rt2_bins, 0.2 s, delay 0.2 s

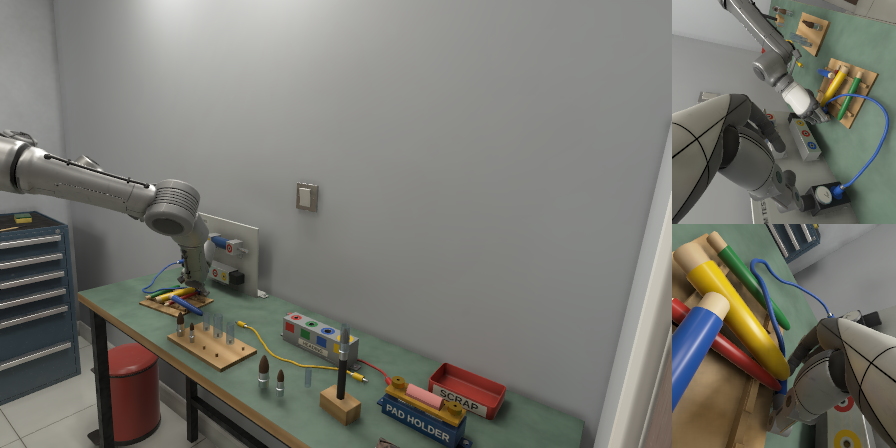R 672 -133 12, 41 5 -91, 4 100 7, 13, tips 16 30 122, 18 71 124, 7 47 80, -11 44 71. L 582 79 244, 64 3 -77, -4 100 0, 13, tips 16 -29 122, 18 -71 123, 7 -47 80, -10 -44 71. Base. Camera -74 -1258 567, 78 58 -22, 61 -79 6

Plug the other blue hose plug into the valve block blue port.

0 128 130 128 128 128 130 222 128 128 128 128 128 128 128 128 128 128 128 128 128 128 128 128 128 128 222 128 128 128 128 128 128 128 128 128 128 128 128 128 128 128
